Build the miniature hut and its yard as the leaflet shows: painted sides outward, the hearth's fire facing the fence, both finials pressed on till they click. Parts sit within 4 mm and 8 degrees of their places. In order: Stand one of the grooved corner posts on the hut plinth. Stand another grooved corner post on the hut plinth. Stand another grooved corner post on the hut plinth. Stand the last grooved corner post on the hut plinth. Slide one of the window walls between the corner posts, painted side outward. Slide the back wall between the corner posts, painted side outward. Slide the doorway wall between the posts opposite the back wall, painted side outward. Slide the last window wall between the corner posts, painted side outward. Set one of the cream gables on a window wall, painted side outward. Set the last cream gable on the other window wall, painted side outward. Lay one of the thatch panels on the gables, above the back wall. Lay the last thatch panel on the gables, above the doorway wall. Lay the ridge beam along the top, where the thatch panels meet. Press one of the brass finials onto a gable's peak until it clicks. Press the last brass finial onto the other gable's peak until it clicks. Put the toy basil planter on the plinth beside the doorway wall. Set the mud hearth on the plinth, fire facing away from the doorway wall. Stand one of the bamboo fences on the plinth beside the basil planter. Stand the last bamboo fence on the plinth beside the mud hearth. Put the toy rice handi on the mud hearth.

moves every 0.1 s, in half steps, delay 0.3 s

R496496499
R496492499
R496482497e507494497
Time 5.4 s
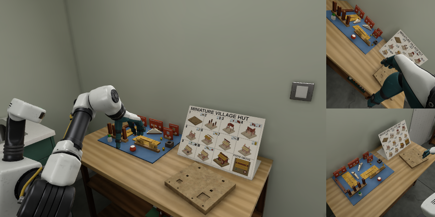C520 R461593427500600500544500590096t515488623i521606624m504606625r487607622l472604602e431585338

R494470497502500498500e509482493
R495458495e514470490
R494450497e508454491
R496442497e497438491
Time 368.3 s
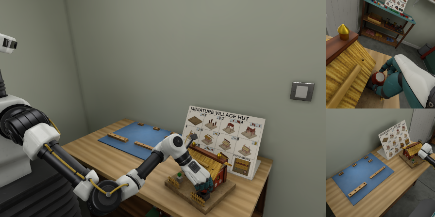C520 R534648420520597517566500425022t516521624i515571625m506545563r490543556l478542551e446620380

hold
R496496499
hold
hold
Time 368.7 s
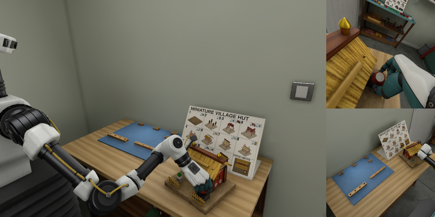C520 R534650420519597516566499425022t516521624i515571625m506545563r490543556l478542551e446621381

R498496500
R498498500
R498500500
R498502500
R498504500
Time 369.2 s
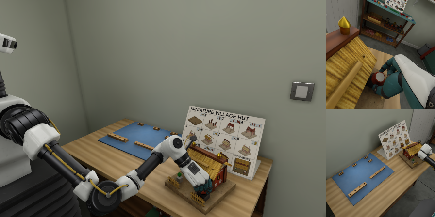C520 R534650420519597516566499425022t516521624i515571625m506545563r490543556l478542551e445621381

R498504500
R496502499
hold
hold
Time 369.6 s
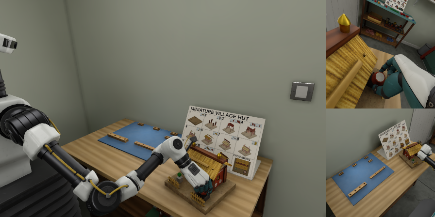C520 R534651420519597516566499425022t516521624i515571625m506545563r490543556l478542551e445621381

R498496500
hold
Rt500506499i501494499
Rt500502500i500498500
Rt500499500i500501500
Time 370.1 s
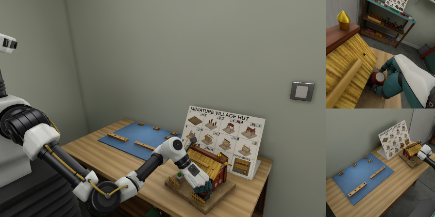C520 R534652420519597516566499425022t516521624i515571625m506545563r490543556l478542551e445622381

Rt500497500i500503500
Rt500495500i500505500
Rt500493500i500508500m500499505r500498504l500499503
Rt500495500i500506500m500499506r500499504
Rm500500506r500498507l501498506
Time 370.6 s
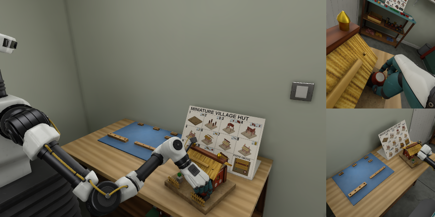C520 R534652420519597516566499425025t516519624i515573625m506545563r490543556l478542551e445622381

Rm500500506l500499503
Rm500499505r500500504
Rm500499504r500500502l500500502
Rr500500502
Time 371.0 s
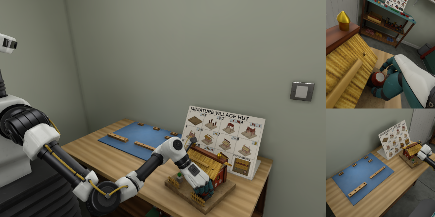C520 R534652420519597516566499425034t515513624i515580625m506544568r490541560l478540554e445622381

hold
Rr500500502l500500502
hold
hold
R498484500l501500501
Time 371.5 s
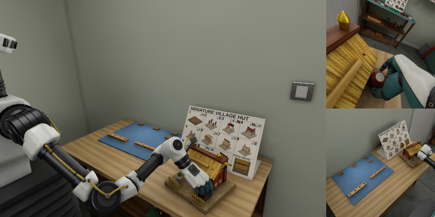C520 R534652420519597516566499425034t515513624i515580625m506543574r490541566l478539558e445622381

R498468500
R496446499
R490434500
R472424497
R455422492
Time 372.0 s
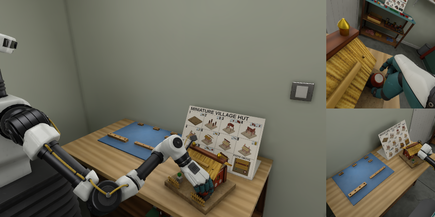C520 R534648420519597516566499425034t515513624i515580625m506543574r490541566l479539560e446621381

R443434490
R441448490
R450468493
R464482496
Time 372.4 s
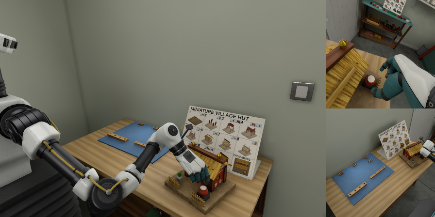C520 R528634419520597516566499425034t515513624i515580625m506543574r490541566l479539560e449614374

R480492501
hold
R497498504
hold
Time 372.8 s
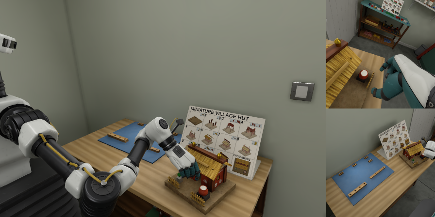C520 R519629417520597516566499425034t515513624i515580625m506543574r490541566l479539560e452599361

hold
hold
hold
hold
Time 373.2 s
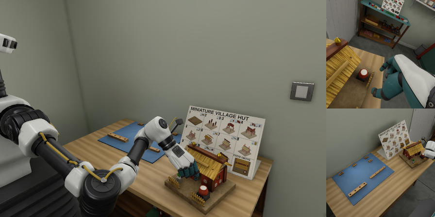C520 R519629417519597516566499425034t515513624i515580625m506543574r490541566l479539560e453597359

hold
hold
hold
hold
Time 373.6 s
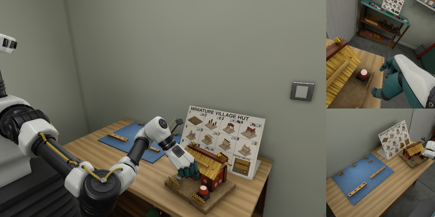C520 R519629417519597516566499425034t515513624i515580625m506543574r490541566l479539560e453597359

hold
hold
hold
hold
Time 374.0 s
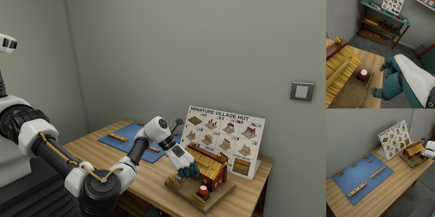C520 R519629417519597516566499425034t515513624i515580625m506543574r490541566l479539560e453597359

done
